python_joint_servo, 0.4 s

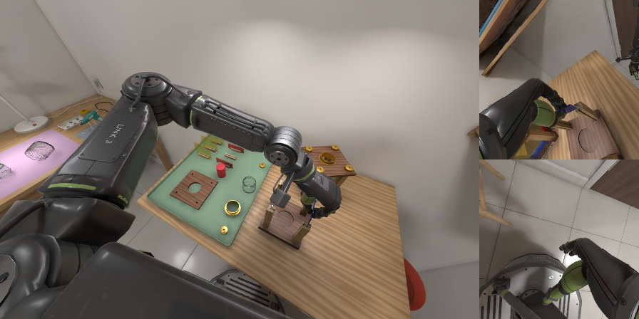R joints -35 14 -5 41 -91 8 -135, -63 -312 445, 37 52 -77, -37 -67 -64, 96, tips 15 -12 123, 21 106 124, 4 106 125, -13 107 122, -28 104 102. L joints 98 20 -101 114 91 -37 1, 329 -102 1017, 3 -9 -100, 6 99 -8, 0, tips 14 -38 124, 23 -50 125, 7 -53 125, -10 -43 56, -22 -42 51. Torso joints 457. Base. Head 19 48. Camera 94 25 1425, 63 22 -74, 32 -95 0
right.servo_j([-0.611, 0.239, -0.079, 0.713, -1.595, 0.145, -2.350])
right.gripper.move(0.096)
right.move_thumb(0.015, -0.012, 0.123)
right.move_index(0.021, 0.106, 0.124)
right.move_middle(0.004, 0.106, 0.125)
right.move_ring(-0.013, 0.107, 0.122)
right.move_little(-0.028, 0.104, 0.102)
left.servo_j([1.715, 0.342, -1.763, 1.993, 1.595, -0.654, 0.017])
left.gripper.move(0.000)
left.move_thumb(0.014, -0.038, 0.124)
left.move_index(0.023, -0.050, 0.125)
left.move_middle(0.007, -0.053, 0.125)
left.move_ring(-0.010, -0.043, 0.056)
left.move_little(-0.022, -0.042, 0.051)
torso.move(0.457)
base.move(0.000, 0.000, 0.000)
head.move(0.329, 0.837)

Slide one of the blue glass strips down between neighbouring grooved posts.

right.servo_j([-0.612, 0.239, -0.079, 0.714, -1.595, 0.145, -2.350])
left.servo_j([1.755, 0.348, -1.725, 1.992, 1.663, -0.687, -0.001])
left.move_thumb(0.017, -0.053, 0.119)
left.move_index(0.021, -0.042, 0.122)
left.move_middle(0.005, -0.046, 0.122)
left.move_ring(-0.011, -0.042, 0.056)
left.move_little(-0.021, -0.042, 0.051)
